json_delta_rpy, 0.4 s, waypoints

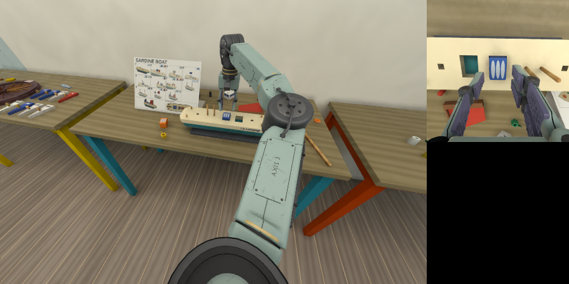R 870 86 957, 0 0 -100, -2 100 0, 46. Base. Head 12 44. Camera 236 17 1334, 70 15 -70, 21 -98 0

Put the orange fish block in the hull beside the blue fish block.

{"arm": {"position": {"x": -31.7, "y": 32.7, "z": 41.7}, "rotation": {"roll": 0.1, "pitch": -0.1, "yaw": 1.2}, "grip": 0.41}, "base": {"forward": 0.1, "left": 0.0, "turn_left": 0.0}}
